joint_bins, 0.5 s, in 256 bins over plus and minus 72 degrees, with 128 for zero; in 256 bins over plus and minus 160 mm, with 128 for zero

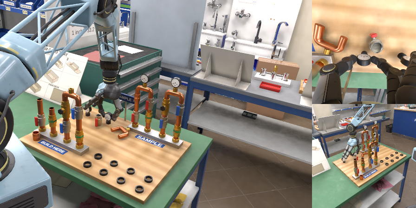R joints -23 60 18 81 -22 43 -58, 708 442 67, 0 0 -100, -30 95 0, 39, tips 0 -33 176, 30 125 157, 0 29 178, -30 120 161. Torso joints 594. Base. Camera -1 -558 718, 65 63 -42, 72 -69 9

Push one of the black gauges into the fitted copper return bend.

128 126 129 129 128 129 128 33 128 151 119 128 117 137 128 95 111 128 117 138 128 128 128 128
